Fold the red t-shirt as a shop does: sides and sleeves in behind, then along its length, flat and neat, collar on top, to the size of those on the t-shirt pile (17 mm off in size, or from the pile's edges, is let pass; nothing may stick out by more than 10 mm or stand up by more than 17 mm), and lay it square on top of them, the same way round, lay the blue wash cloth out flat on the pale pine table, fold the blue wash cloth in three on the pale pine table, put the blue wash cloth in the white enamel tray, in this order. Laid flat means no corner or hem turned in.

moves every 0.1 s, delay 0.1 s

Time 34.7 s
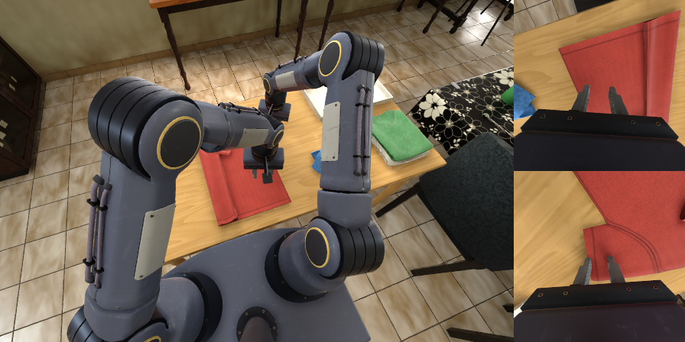C561 R516681397500600500402500522030e543569345 L506664335499600500400499498035e472550291

L521504482500487500500
L519504484500488500500
L515505488500491500500
R499500499 L512507489500493499500
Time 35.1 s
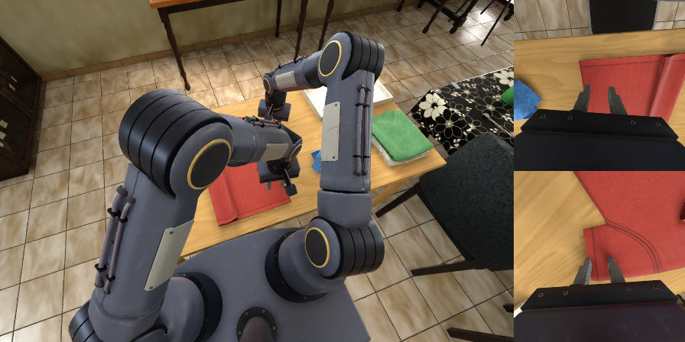C561 R516681397500600500402500522030e543569345 L516666327500600500402500479032e480551286

L510510490500495499500
L509512491500496500500
L508512493500497500500
L507512493500497500497
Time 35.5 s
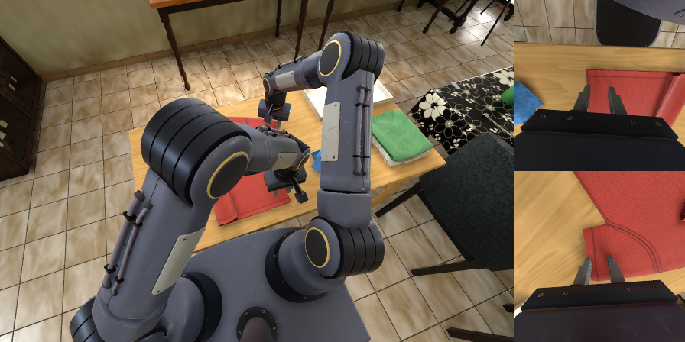C561 R515681397500600500402500522030e543569345 L520670324500600500404500471032e485553285

L505511494500497500500
L504510495500497500500
L503506497
hold
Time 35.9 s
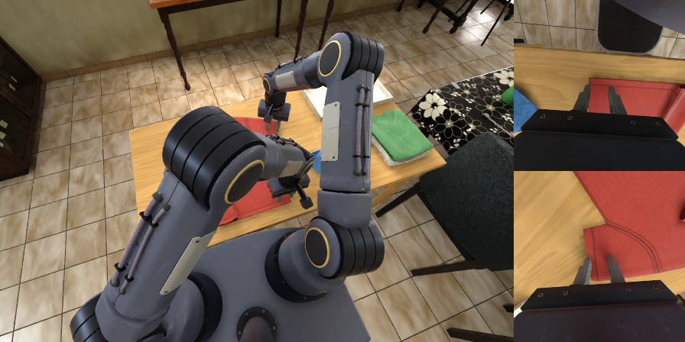C561 R515681397500600500402500522030e543569345 L523675322499600500406499467032e489556285

hold
hold
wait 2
L499502499
L499505499
